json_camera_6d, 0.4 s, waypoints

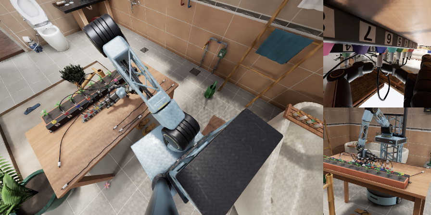R -461 -122 923, -97 13 19, 2 88 -47, 16, tips 0 -20 157, 30 120 161, 0 18 159, -30 117 163. Base. Camera 829, 0 -49 -87
{"arm": {"position": [-0.461, -0.122, 0.923], "rotation": [0.225, 0.458, 0.860, 0.024, 0.880, -0.474], "gripper": 0.016, "thumb": [0.000, -0.020, 0.157], "index": [0.030, 0.120, 0.161], "middle": [0.000, 0.018, 0.159], "ring": [-0.030, 0.117, 0.163]}, "base": [0.000, 0.000, 0.000]}

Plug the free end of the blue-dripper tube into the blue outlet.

{"arm": {"position": [-0.454, -0.117, 0.923], "rotation": [0.225, 0.466, 0.856, 0.023, 0.876, -0.482], "gripper": 0.021, "thumb": [0.000, -0.024, 0.158], "index": [0.030, 0.125, 0.157], "middle": [0.000, 0.021, 0.160], "ring": [-0.030, 0.125, 0.157]}, "base": [0.000, 0.000, 0.000]}
